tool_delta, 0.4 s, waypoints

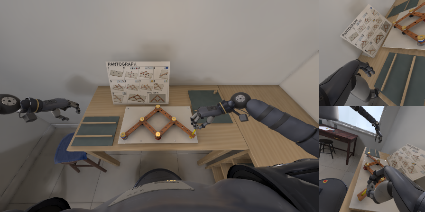R 202 509 253, -26 92 -30, -95 -19 22, 14, tips 15 33 124, 24 60 125, 5 63 125, -10 43 56, -22 42 51. L -475 489 311, 0 100 0, -56 0 -83, 41, tips 15 -19 124, 24 -75 125, 6 -75 125, -10 -40 65, -21 -39 59. Base. Head -9 53. Camera 641, 0 80 61, 100 0 0

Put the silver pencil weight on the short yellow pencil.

R494496507490519502487t501518493i499494498m500487494r500500500l500500500 L500500500500500500501t500500500i500500500m500500500r500500500l500499499 B500500500
